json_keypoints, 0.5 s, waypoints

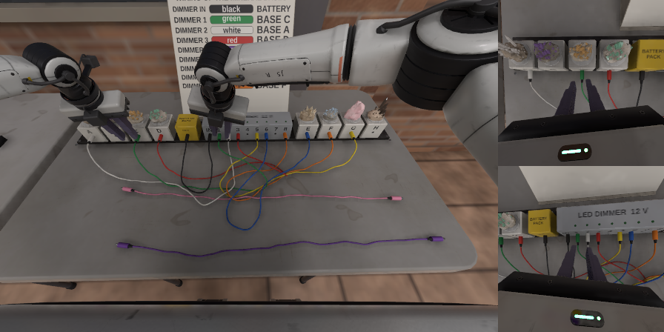R 576 84 106, 38 11 -92, -13 -98 -17, 26. L 586 377 86, 30 6 -95, 17 -98 0, 26. Base. Head 0 53. Camera 145 0 505, 61 0 -79, 0 -100 0
{"right": {"points": [531.1, 71.1, 216.1, 579.5, 106.0, 109.6, 573.5, 61.6, 102.0]}, "left": {"points": [550.2, 370.5, 200.0, 589.6, 354.8, 85.5, 581.7, 399.6, 85.6]}, "base": [0.0, 0.0, 0.000], "head": [0.001, 0.919]}

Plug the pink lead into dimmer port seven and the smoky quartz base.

{"right": {"points": [483.0, -58.1, 227.3, 534.4, -52.1, 116.7, 506.4, -87.5, 111.1]}, "left": {"points": [512.9, 342.8, 229.7, 557.5, 349.9, 116.2, 530.2, 386.3, 116.9]}, "base": [-0.1, 0.0, 0.000], "head": [0.004, 0.919]}
